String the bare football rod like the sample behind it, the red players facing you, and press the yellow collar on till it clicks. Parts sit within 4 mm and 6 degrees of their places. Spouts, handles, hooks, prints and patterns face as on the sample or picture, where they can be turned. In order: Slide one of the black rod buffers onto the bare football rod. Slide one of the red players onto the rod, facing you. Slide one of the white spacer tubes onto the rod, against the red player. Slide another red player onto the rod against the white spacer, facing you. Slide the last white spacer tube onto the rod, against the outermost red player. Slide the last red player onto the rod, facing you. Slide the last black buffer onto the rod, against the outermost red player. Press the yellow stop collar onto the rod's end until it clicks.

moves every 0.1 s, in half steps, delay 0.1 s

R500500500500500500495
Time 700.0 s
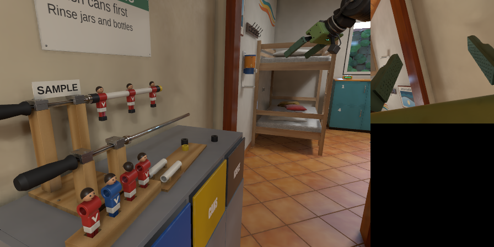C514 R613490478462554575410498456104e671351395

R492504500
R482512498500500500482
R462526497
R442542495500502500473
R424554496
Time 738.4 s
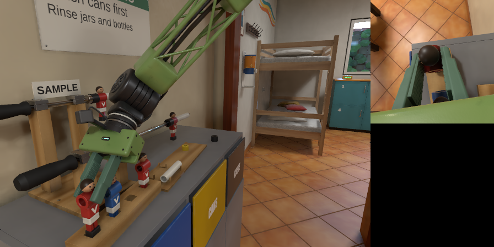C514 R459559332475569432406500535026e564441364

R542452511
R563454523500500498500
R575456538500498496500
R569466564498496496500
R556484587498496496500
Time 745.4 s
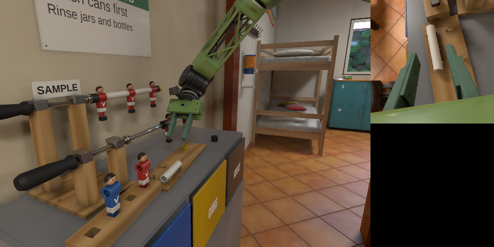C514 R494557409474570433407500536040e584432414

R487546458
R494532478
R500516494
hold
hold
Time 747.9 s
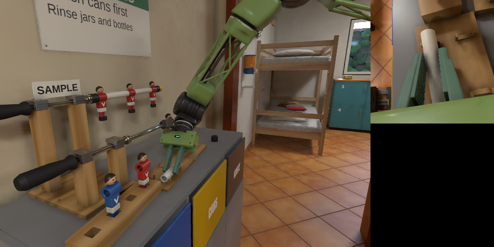C514 R490577396474569433407500536020e575445408

R513472534
R521476558500500502500
R530480579500500504500
R534482591500502504500
R532482595502504506500
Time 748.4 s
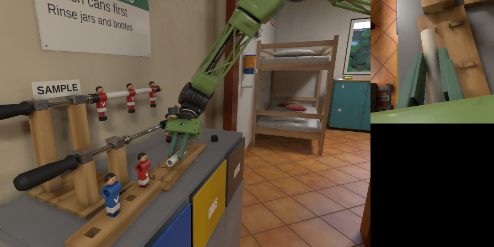C514 R495570408473569433407498536020e581440416

R532480593504502508500
R534480593504502506500
R534482595502504506500
R532482595502504506500
R532482593504502506500
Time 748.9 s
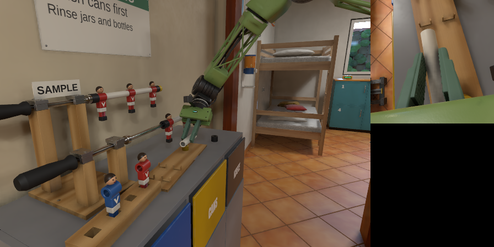C514 R504564435467569436408492539020e591437431

R534482593504502508500
R534482595502504508500
R534480595502504506500
R532480593504502506500
R532480593504502508500
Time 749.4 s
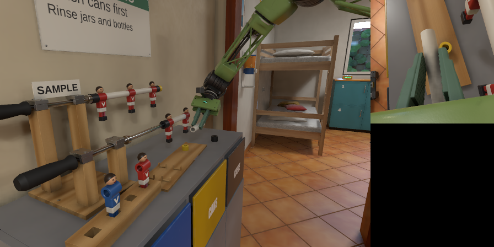C514 R513559461460568439410485541020e602436446

R532482595502504508500
R532482593502504506500
R518484590504504506500
R498486582504504506500
R469490565502502506500
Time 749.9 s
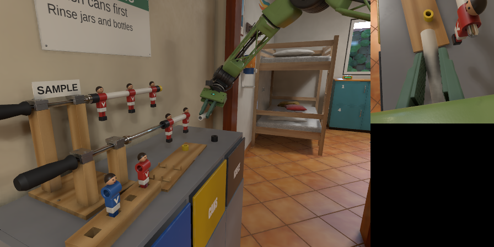C514 R521554487454568442413478543020e613439458

R449494547502502504500
R451500525
R466500511
R484498504
R496500502500500502500
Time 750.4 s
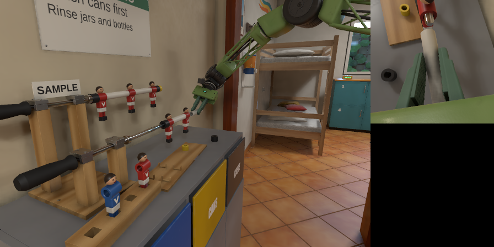C514 R512552499452567444414475544020e610451462

R500500500
hold
hold
R496500492
R490500484
